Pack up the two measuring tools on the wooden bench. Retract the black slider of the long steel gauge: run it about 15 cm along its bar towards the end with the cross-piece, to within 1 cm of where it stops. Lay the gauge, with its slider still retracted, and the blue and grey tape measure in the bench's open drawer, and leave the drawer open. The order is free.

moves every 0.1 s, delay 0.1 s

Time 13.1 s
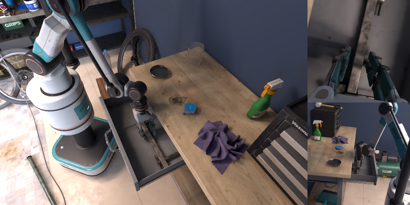C551 R492715371517594470412500452046e429564407

R498488503
R496479507
R491476514
R487478522
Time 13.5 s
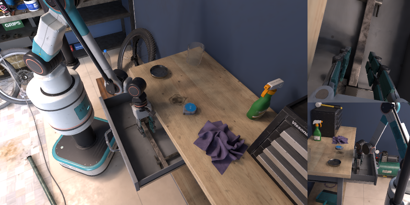C551 R490708374517594470412500452046e423558411

R484486530
R482494533
R486498526
R490499517
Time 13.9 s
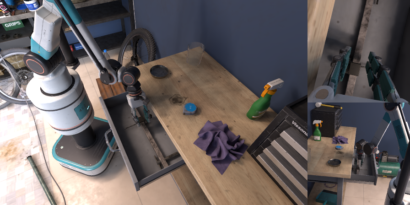C551 R483704387517594469412500452046e418554418

R495499508
hold
hold
hold
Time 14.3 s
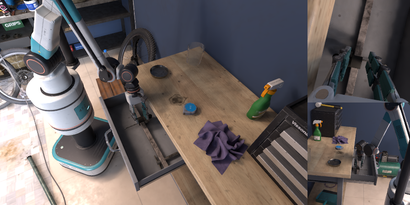C551 R482704389517594470412500452046e417553419

hold
R498505500
R498511501
R499512501
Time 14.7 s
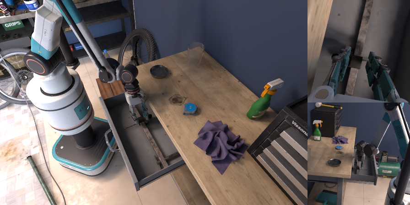C551 R482707389517594470412500452046e420555418

R499509500
R499504500
R499500500
hold
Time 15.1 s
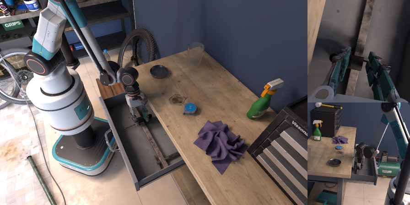C551 R482710389517594470412500452046e423557418

R499498500501501500460
R499499500501501500460
R499499499500500500460
R499499499500500500469
R500499498
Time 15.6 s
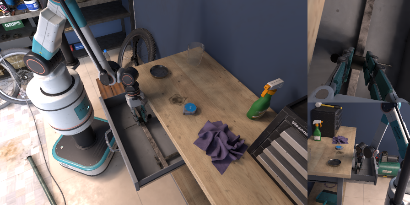C551 R482710389516594470412500453031e423557418

R502499493
R505499487
R508499482
R510499478499500500500
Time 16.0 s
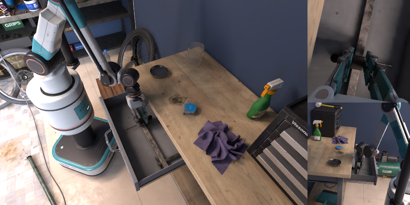C551 R484710386516594471412501453031e423558415

R513499472
R515499467
R516499465
R516499465
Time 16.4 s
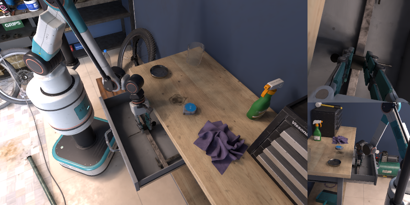C551 R490710373516595471412500452031e424560409

R516499465
R516499467
R513499473
R509499479
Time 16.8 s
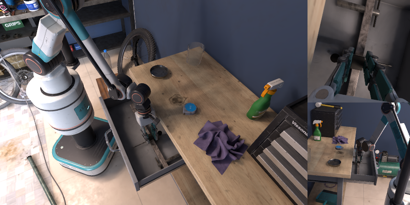C551 R497710361516594471412500453031e426563404

R507499484
R505499488
R502499493
hold
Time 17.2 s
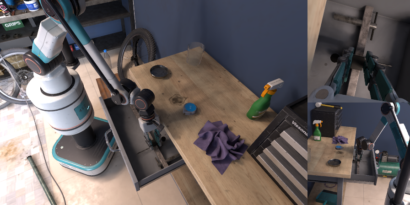C551 R501710354516594471412500453032e427565401

hold
R500499498499500500514
hold
hold
R500499498
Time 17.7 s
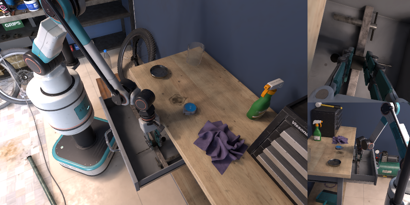C551 R501710353516594470412500453037e427565400

hold
R499498501
R499492501
R499481501
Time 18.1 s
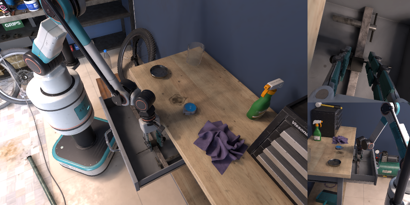C551 R502709353516594470412500453046e427564401

R497468501
R495458501
R493452501
R492448502
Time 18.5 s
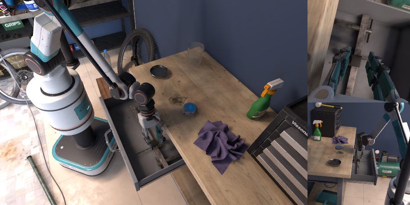C551 R501697353516594470412500453046e419557404

R493447502500501499509
R493446502
R501451507500503500519
R515459516500507500500
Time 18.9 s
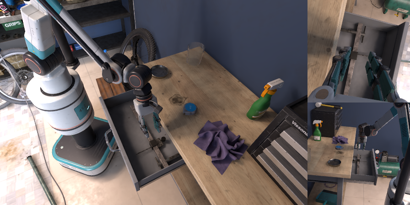C551 R498672354516594470411500454051e400546413

R530473523499511500511
R539489527499514500500
R545498529500515499506
R545501529500514499500
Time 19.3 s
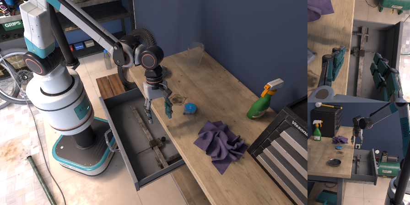C551 R511663365510594467404500471074e408549416

R543501528500514500507
R543501528500515500500
R543501528500514499505
R540501527500513499500
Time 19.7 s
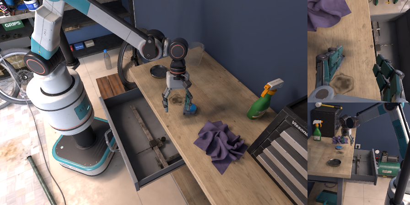C551 R529663376503594466400499490084e420555418

R533500522500511500503
R524500515500508499500
R513499508501505499500
hold
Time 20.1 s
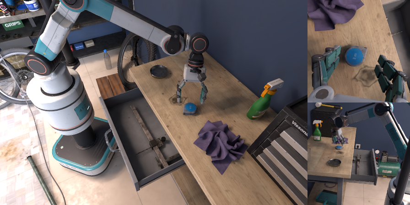C551 R544664387497594466400500509092e433565422

R499499500
hold
hold
R498506493
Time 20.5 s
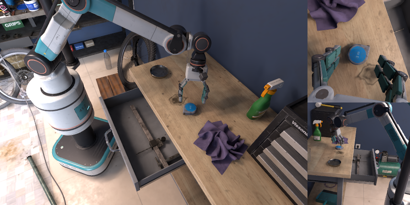C551 R545664388497594466400500509092e434565422

R498514486
R498519485
R498520489
R498517494
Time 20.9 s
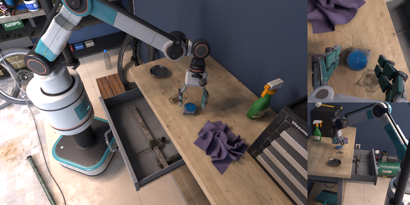C551 R545671383497594466400500509092e436568419

R498514498
R499507500
R499501500
hold
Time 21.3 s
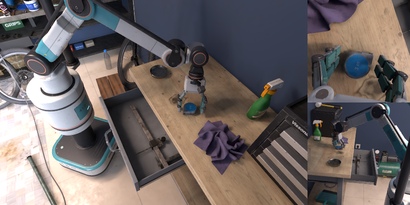C551 R544677382497594466400500509092e438570419

R499498499500500500460
R499498499500500500460
R499499500500500500460
R499499500500500500460
R499499500500500500460
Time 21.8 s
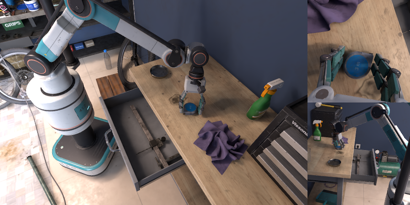C551 R544677382497594466400500509068e438570419

R499499499500500500490
R498492499500499500490
R496481498500500500490
R493474498
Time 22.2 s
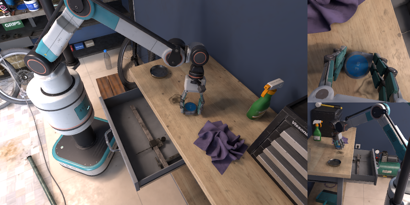C551 R544673382497594466400500509067e436568419

R490476497
R491484497
R495492498
hold
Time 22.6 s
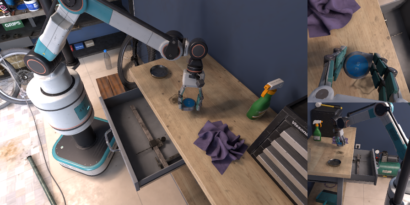C551 R541667381497594466400500509067e432565419

hold
hold
R487498496500496499500
R474498491500493499500
